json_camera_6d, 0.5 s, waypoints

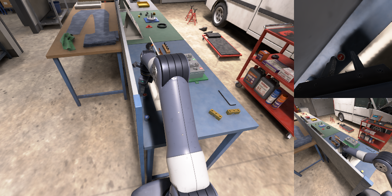R -17 -58 896, -11 66 74, 35 -67 65, 44. Base. Head -11 46. Camera 666, 0 -70 -72
{"arm": {"position": [-0.017, -0.058, 0.896], "rotation": [-0.930, -0.330, 0.161, 0.352, -0.675, 0.648], "gripper": 0.044}, "base": [0.000, 0.000, 0.000], "head": [-0.200, 0.801]}

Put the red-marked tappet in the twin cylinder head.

{"arm": {"position": [-0.012, -0.049, 0.886], "rotation": [-0.929, -0.321, 0.181, 0.359, -0.673, 0.647], "gripper": 0.044}, "base": [0.000, 0.000, 0.001], "head": [-0.200, 0.801]}
